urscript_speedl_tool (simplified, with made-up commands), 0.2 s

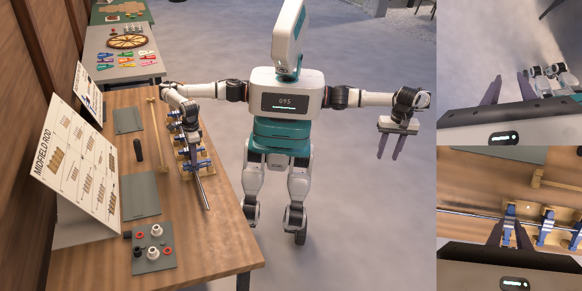R -125 910 1150, 0 100 -1, -27 1 96, 31. L 645 807 1032, 0 100 0, -98 0 20, 44. Base. Camera 994, -1 59 81, 100 2 0

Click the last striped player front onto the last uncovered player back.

right: speedl(in_tool([-0.004, -0.004, 0.021, -0.02, 0.02, 0.04]), a=5)
right: rq_move(254)
left: speedl(in_tool([0.000, 0.000, 0.000, 0.00, 0.00, 0.00]), a=5)
left: rq_move(167)
set_base([0.000, 0.000, 0.00])
